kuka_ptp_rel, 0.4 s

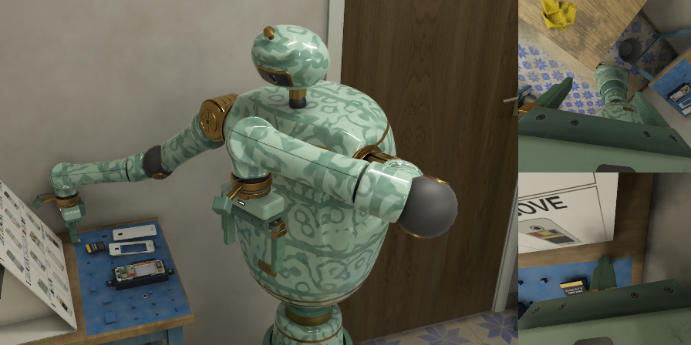R joints 9 49 27 50 71 -100 4, 279 -700 15, 0 1 -100, -32 -95 0, 0. L joints 125 47 -91 118 -104 121 -148, 368 184 436, 0 0 -100, 0 -100 0, 110. Torso joints 357. Base. Camera 1017 880 1074, -62 -64 -45, -72 69 -1

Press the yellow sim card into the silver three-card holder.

R: PTP_REL {A1 1.54, A2 -0.23, A3 -1.21, A4 -2.44, A5 -1.21, A6 1.96, A7 -1.56}
R: GRIP(0.4)
L: PTP_REL {A1 -0.03, A2 -0.37, A3 -0.03, A4 -0.26, A5 -0.01, A6 0.00, A7 0.08}
